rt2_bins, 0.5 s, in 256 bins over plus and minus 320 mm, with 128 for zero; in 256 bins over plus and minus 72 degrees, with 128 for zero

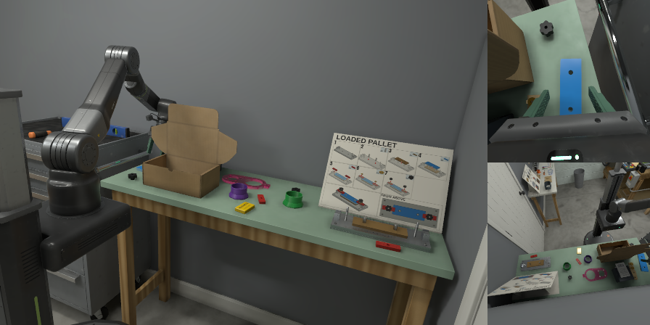R 602 105 933, -41 3 -91, 17 98 -5, 77. Base. Camera -614 -826 1382, 89 35 -30, 39 -92 7

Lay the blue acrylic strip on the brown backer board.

0 128 129 122 131 130 122 76 128 128 128
